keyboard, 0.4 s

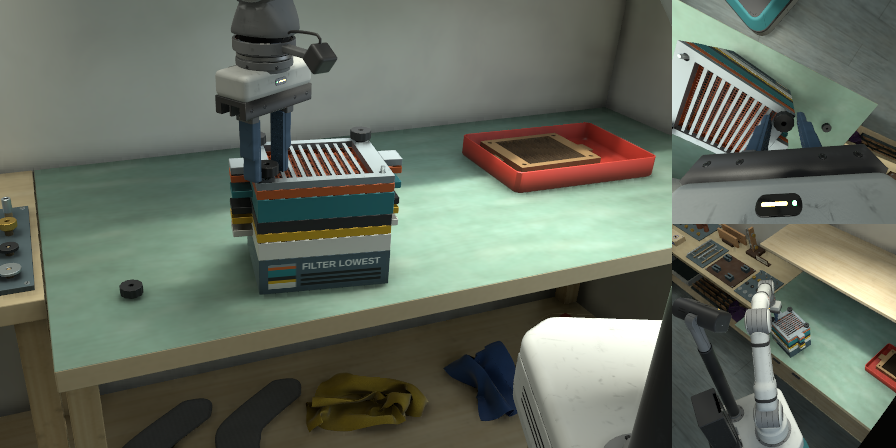R -73 328 811, 0 100 0, -61 0 -79, 36. Camera 1302, 1 45 90, 100 -3 0

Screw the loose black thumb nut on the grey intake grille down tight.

> q48
